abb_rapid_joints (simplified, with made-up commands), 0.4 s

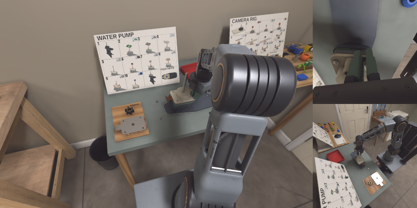R joints 23 14 107 3 59 -128, 449 -155 95, 2 3 -100, -97 -24 -3, 9. Torso joints 424. Base. Head -14 49. Camera 16 148 590, 64 -16 -75, -25 -97 0
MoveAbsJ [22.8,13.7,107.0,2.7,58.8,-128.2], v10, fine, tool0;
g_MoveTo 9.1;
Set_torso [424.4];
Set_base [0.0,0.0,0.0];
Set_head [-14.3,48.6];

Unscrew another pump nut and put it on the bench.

MoveAbsJ [22.8,13.7,107.1,2.6,58.6,-128.0], v10, fine, tool0;
g_MoveTo 24.1;
